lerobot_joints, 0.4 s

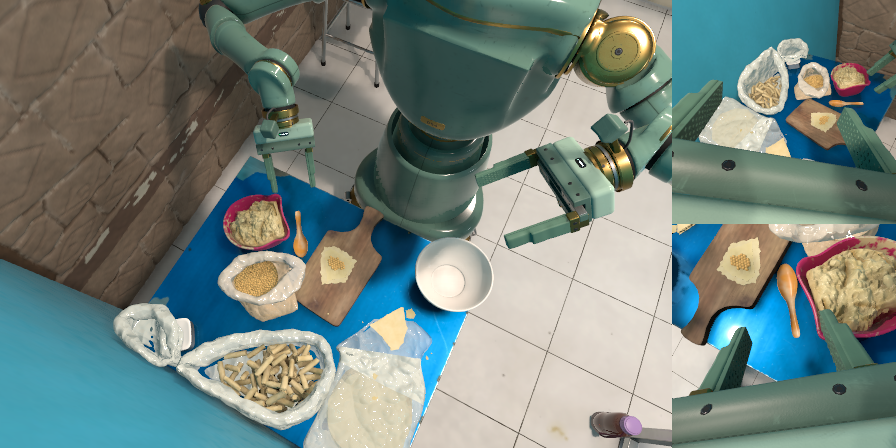R joints 46 60 -38 140 75 -82 -128, 476 -181 110, 54 40 -74, 60 -80 -1, 66. L joints 62 63 -13 140 -116 71 -24, 477 173 357, 64 -69 -33, -76 -52 -39, 110. Torso joints 197. Camera 789 111 902, -32 -20 -93, -47 88 -3
{"right_j1.pos": 45.8, "right_j2.pos": 60.4, "right_j3.pos": -37.6, "right_j4.pos": 140.4, "right_j5.pos": 75.3, "right_j6.pos": -82.2, "right_j7.pos": -127.7, "right_grip.pos": 60, "left_j1.pos": 62.3, "left_j2.pos": 63.5, "left_j3.pos": -13.2, "left_j4.pos": 139.6, "left_j5.pos": -116.3, "left_j6.pos": 71.0, "left_j7.pos": -23.6, "left_grip.pos": 100, "t1.pos": 196.5}

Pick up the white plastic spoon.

{"right_j1.pos": 40.1, "right_j2.pos": 60.7, "right_j3.pos": -37.8, "right_j4.pos": 140.4, "right_j5.pos": 67.9, "right_j6.pos": -77.0, "right_j7.pos": -129.9, "right_grip.pos": 18, "left_j1.pos": 62.3, "left_j2.pos": 63.5, "left_j3.pos": -13.2, "left_j4.pos": 139.6, "left_j5.pos": -116.3, "left_j6.pos": 71.0, "left_j7.pos": -23.6, "left_grip.pos": 100, "t1.pos": 196.5}
